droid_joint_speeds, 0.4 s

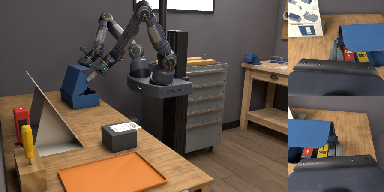R joints 32 34 40 125 39 -36 -74, 539 -177 172, 79 10 -61, 17 -98 6, 3. L joints -14 37 10 122 50 -43 -55, 528 74 173, 79 -4 -61, -9 -99 -6, 3. Torso joints 583. Base. Camera 1006 1570 494, -48 -84 -26, -87 49 1

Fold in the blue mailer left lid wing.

[-0.14, 0.57, 0.03, 0.26, -0.55, -1.28, 0.95, 0.96, -0.25, 0.51, 0.05, 0.04, -0.07, -1.02, 1.00, 0.96, 0.000, 0.000, 0.000, 0.000]
